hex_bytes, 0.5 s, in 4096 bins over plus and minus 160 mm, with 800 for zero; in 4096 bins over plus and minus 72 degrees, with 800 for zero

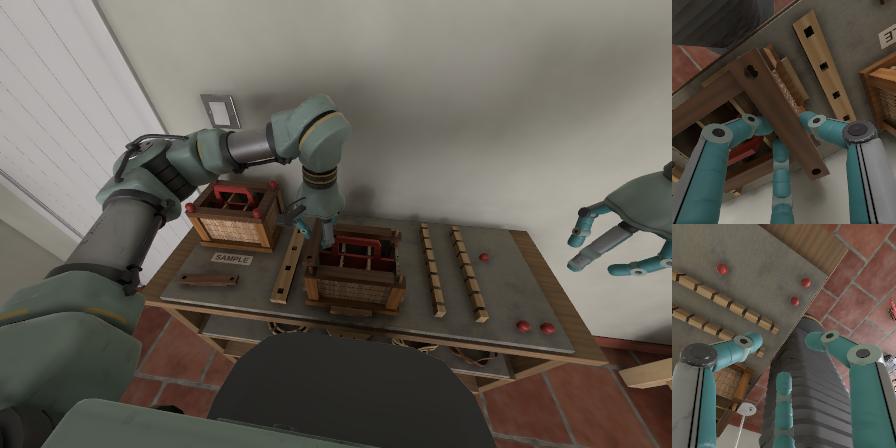R 418 302 217, 0 100 0, -11 0 -99, 51, tips 0 -34 147, 29 17 147, -29 17 147. L -35 378 333, -4 100 1, -99 -5 15, 25, tips 0 26 147, 15 -11 144, -13 -11 145. Base. Camera 567, 0 72 70, 100 0 0

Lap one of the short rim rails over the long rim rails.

8027FC802800800800A298008008008008008008008008008077FA8418007FB7F2ED58008008008008008007FC810800800800800
